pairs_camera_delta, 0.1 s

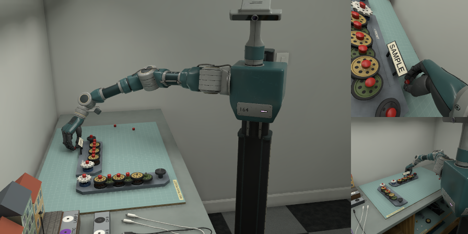R -473 137 1725, 1 95 32, -64 25 -72, 10, tips 15 34 125, 24 59 126, 6 59 126, -10 41 66, -21 39 59. Base. Camera 702, -1 -95 -32

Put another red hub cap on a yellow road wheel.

position x=+0 y=+0 z=+0 grip=-10 thumb thumb_x=+0 thumb_y=+3 thumb_z=+0 index index_x=+0 index_y=-5 index_z=+0 middle middle_x=+0 middle_y=-5 middle_z=+0 little little_x=+0 little_y=+0 little_z=+0 | base forward=+0 left=+0 turn_left=+0.0
